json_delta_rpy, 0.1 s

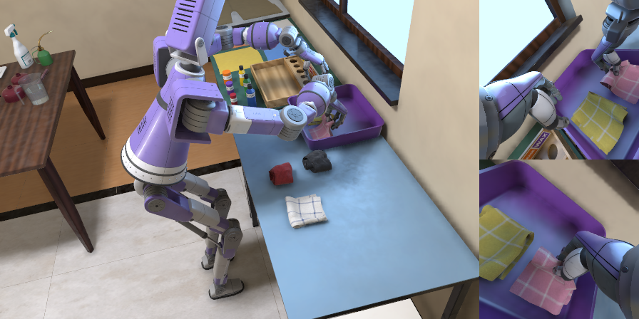R 614 -8 817, -30 3 -95, 95 -9 -30, 0, tips 16 42 123, 21 55 127, 4 52 124, -13 47 122. L 635 193 929, 3 -2 -100, -87 50 -4, 39, tips 15 -20 125, 21 -74 125, 4 -74 126, -13 -75 122. Base. Camera -12 -1253 1876, 13 74 -66, 95 -28 -13

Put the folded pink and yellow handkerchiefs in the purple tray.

{"right": {"position": {"x": 5.0, "y": -0.3, "z": -2.5}, "rotation": {"roll": -0.1, "pitch": -0.6, "yaw": -0.1}}}
